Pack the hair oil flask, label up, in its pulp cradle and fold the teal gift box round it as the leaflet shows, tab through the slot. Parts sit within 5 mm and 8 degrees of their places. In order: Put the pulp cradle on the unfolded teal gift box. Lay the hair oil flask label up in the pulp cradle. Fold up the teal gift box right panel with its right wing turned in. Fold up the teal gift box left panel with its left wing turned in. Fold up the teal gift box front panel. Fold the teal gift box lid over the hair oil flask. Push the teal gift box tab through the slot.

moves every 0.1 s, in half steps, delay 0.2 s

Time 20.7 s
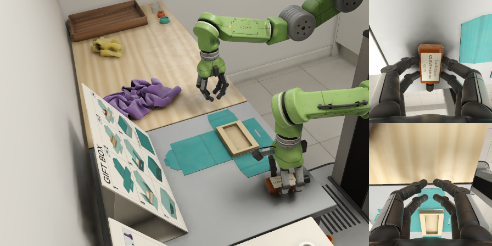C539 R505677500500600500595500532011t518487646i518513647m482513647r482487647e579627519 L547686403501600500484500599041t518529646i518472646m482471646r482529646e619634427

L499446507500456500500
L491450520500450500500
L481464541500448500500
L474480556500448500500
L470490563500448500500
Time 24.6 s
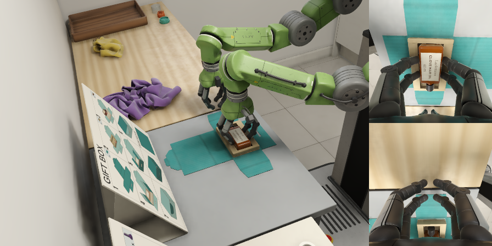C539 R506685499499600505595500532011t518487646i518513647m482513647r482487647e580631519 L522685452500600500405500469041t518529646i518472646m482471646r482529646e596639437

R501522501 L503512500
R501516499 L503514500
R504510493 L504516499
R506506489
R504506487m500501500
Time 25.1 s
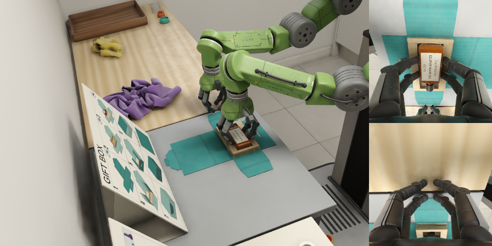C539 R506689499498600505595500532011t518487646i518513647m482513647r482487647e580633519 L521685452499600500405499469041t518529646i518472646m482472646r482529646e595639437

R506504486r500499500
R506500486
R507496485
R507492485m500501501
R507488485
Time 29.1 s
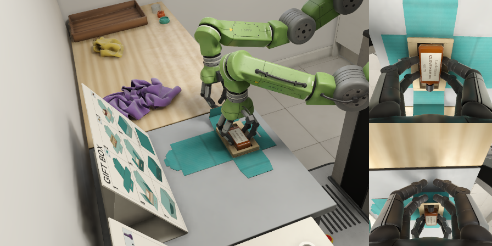C539 R509679488505598483595500531011t518487646i518513647m482513646r482487646e579630519 L521685451499600500405499469041t518529646i518472645m482472646r482529645e595639437

R519500448489500497500
R518502449
R515506455
R512512463503500500500m500501501r500500501
R509516472504500501500
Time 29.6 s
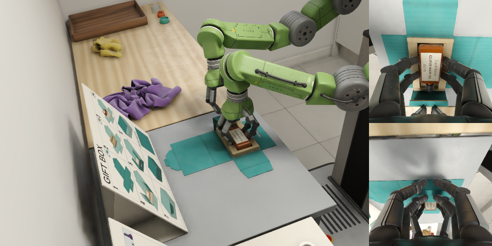C539 R514677475509596472595500532011t518487646i518513647m482513646r482487646e579632518 L521685451499600500405499469041t518529646i518472645m482472646r482529645e595639437

R506518483504500501500
R503518492
R501512499501500501500
R501510501
Rr500498500
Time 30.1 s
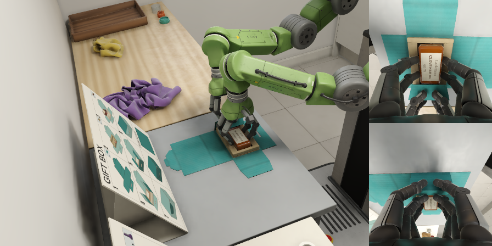C539 R516680469508596475595500532011t518487646i518513647m482513646r482488646e579633516 L521685451499600500405499469041t518529646i518472645m482472646r482529645e595639437

hold
Rm500502501
Rr500498501
R500506503 L504514501t500490497i500515496m500515496r500485496
R500498506m500503502 L504508501t500496499i500505499m500505499r500495499
R497490508500500500500 L504502501t500501500i500499500m500499500r500501500
R497478511499500499500r500498501 L504498501t500501500r500501500
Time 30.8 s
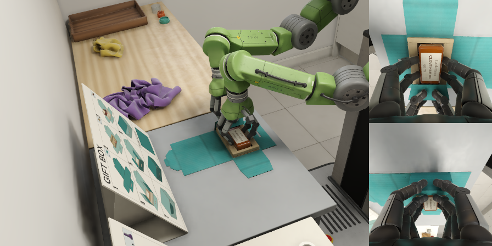C539 R516680469508596475595500532010t518487646i518513647m482512646r482487646e580633516 L521685451499600500405499469041t518529646i518472645m482472645r482529645e595639437

R498472510m500502501r500500501 Lt500501500i500498500m500498500r500501500
R500468511r500501500 L503496500t500502500i500498500m500498500r500502500
R500468508m500501500 L503490500t500506500i500494500m500494500r500505500
R500466508 L503468497t500509501i500491501m500491501r500509501
R500466508501500501500m500499499 L506452489497500500500t500507501
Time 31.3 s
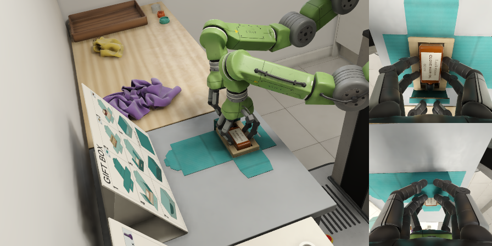C539 R515674471509596474595500532011t518487646i518513647m482515648r482486647e579631516 L522684452500600500405500469047t518532646i518469646m482469646r482532646e596639437

R499470507 L515460458496500499500
R500474503503500500500 L529482424t500501500
R506484480 L535502401497500497500i500499500m500499500
R513494456503500500500m500499500 L536514394496498499500i500499500
R515498441504500501500 L535520393496498499500
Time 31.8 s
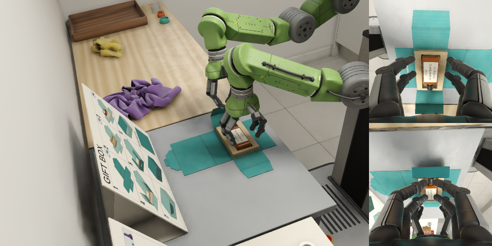C539 R514667473508597475595500531011t518487646i518513647m482514647r482487647e578627516 L525677441500600498405500469063t519540647i518461647m482461647r482540647e598635435

R515502438 L536520394496500499500
R516514442501500501500 L535520401
R516528451501500501500 L531516414496500499500
R510544470e502514490 L519510448
R504556487 L509502480
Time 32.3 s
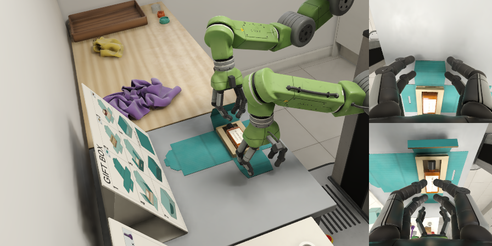C539 R518669458508597478595500532011t518487646i518513647m482513647r482487647e576628511 L534682414501600496405500468064t519540647i518460647m482460647r482540647e607637428

R503552500
R501536504
R501528504
R501524501
hold
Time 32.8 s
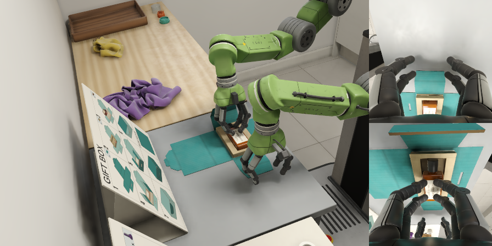C539 R519680455507597478595500532010t518487646i518513647m482513647r482487647e577633511 L536682409502600495405500468064t519540647i518460647m482460647r482540647e609638427

R504520501
Rt500499501
hold
hold
Ri500501502
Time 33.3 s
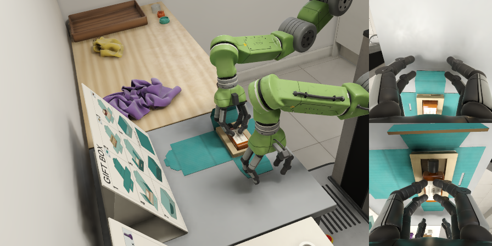C539 R519680455506597479595501531009t518488646i518513646m482513647r482487647e577633511 L536682409502600495405500468064t519540647i518460647m482460647r482540647e608638427

Rt500498502 L499500501
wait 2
Ri500501502
Rt500497501
hold
Rt500496502 L499504499t500494500i500506500m500506500r500494500
L499512499t500489500i500511500m500511500r500489500
Ri500502503 L499520499t500488500i500512500m500512500r500488500
L499522499t500488500i500512500m500512500r500488500
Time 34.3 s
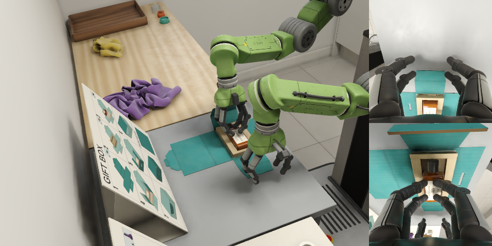C539 R519680455506598479595501531009t518488646i518512646m482513647r482487647e577633511 L536683410502600495405500468062t519539647i518461647m482461647r482540647e608638427

Ri500503503 L500522500t500487500i500512500m500512500r500488500
Rt500496501i500503502 L500516500t500487500i500512500m500512500r500488500
Ri500504502 L500514500t500492500i500512500m500512500r500488500
L499510499t500494500i500505500m500505500r500495500
L497508503i500505500m500505500r500495500
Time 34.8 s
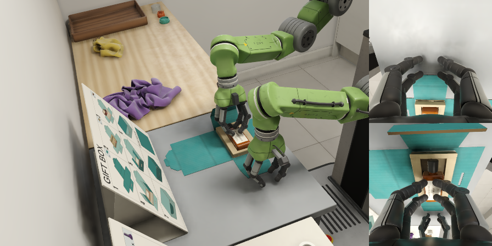C539 R519680455506598479595501531009t518487647i518512647m482513647r482487647e577633511 L536688409502600495405500468024t519519647i518479647m482479647r482522647e609640427

Ri500505503 L496504510t500495498i500505498m500505498r500495498
L496504513t500492497i500511496m500511496r500489496
L496502513t500501500i500501500m500501500r500499500
L496498510t500503501
Ri500506503 L496494507i500495502m500495502r500505502
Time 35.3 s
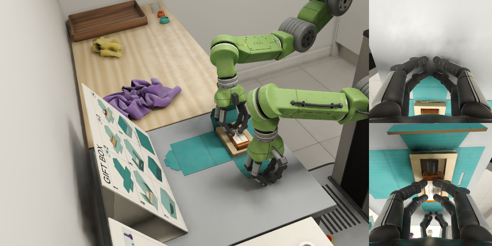C539 R519680455506598479595501531009t518487646i518512646m482513647r482487647e577633511 L536689411502600495405500468002t519509645i518491644m482491644r482509644e609641427

Rt500496502 L497490508m500494503r500505503
L497488508r500505502
R503520503i500507503 L497486511503500500500m500494502r500505502
L497484511504500501500m500494501r500504501
L496478516507500501500m500494501r500504501
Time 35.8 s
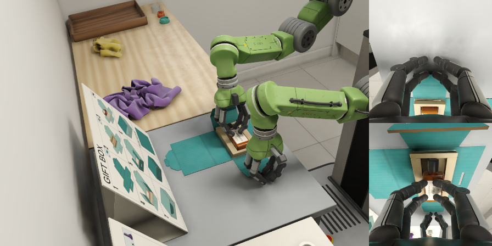C539 R519680455506598479595501531009t518487646i518512646m482513647r482487647e577633510 L535687411502600494405500468010t519513646i518487646m482489646r482512647e608640427

Rt500495502 L494476517511500503500
Ri500507504 L494476517516500504500
L494476517518500504500
Ri500508504 L496476516517500506500m500501500r500499500
Rt500495502 L496478513513500504500m500503499
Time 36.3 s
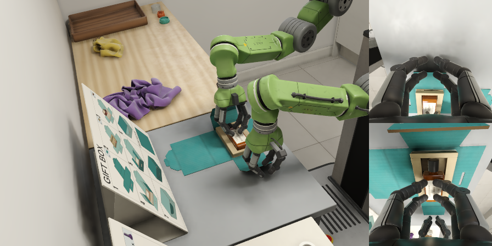C539 R518680455506598479595501531009t518487646i518512646m482513647r482487647e577633510 L534682414499600503405500468010t519513646i518487646m482484647r482515647e608638426

L499488501
Ri500509504 L504500482496500499500r500498499
L510516470489500494500
Ri500510504 L512532469483500494500m500501500
L507540476483500494500
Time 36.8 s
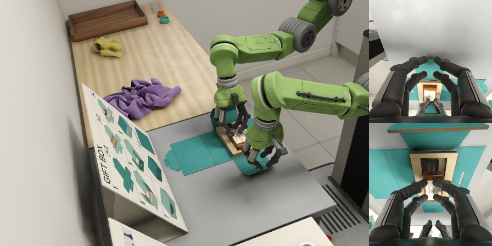C539 R518680455506598479595501531009t518487646i518512646m482513647r482487647e577633510 L534679414497600508405500468010t519513646i518487646m482486647r482514647e608638426

L503540489487500496500
L499532496492500497500
Rt500494502i500511504 L500520500493500499500
L499508501
L499504501497500500500
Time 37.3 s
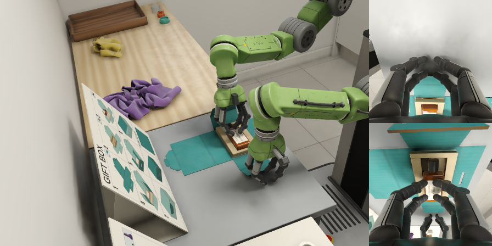C539 R518680455506598479595501531009t518487646i518512646m482513647r482487647e577633510 L536688410502600497405500468010t519513646i518487646m482487646r482513646e609641427

hold
Ri500512504 L500500500
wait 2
Ri500512504 L501498499
L501500499
L500506500
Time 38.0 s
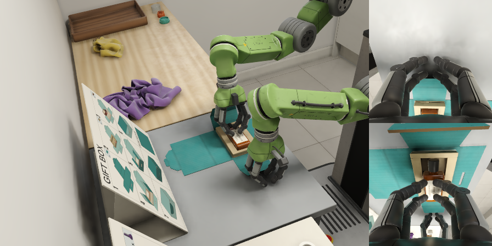C539 R518680455506598479595501531009t518487646i518512646m482513647r482487647e577633510 L536688410502600495405500468010t519513646i518487646m482487646r482513646e609641427

Ri500513505 L499510504
L496506510
L496504516
L496502516
Rt500494503 L497500511m500499501r500501501
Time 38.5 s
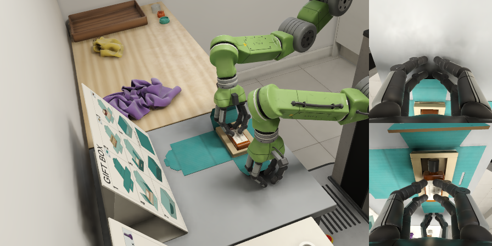C539 R518680455506598479595501531009t518487646i518512646m482513647r482487647e577633510 L536689410501600495405500468010t519513646i518487646m482487646r482512646e609641427

L497496511
Ri500514505 L497492511
L497490511
Rt500493502 L497488511r500502500
L497486511503500500500m500498500
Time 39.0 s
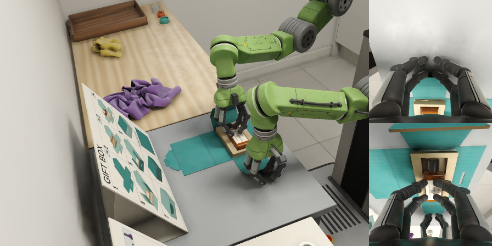C539 R518680455506598479595501531010t518487647i518513646m482513647r482487647e577633510 L535688411501600495405500468010t519513646i518487646m482487647r482512647e608641427

L497482511507500501500
L496478513511500503500m500498501r500502501
L496476513516500504500
L496476516517500506500r500501501
L496476516516500504500
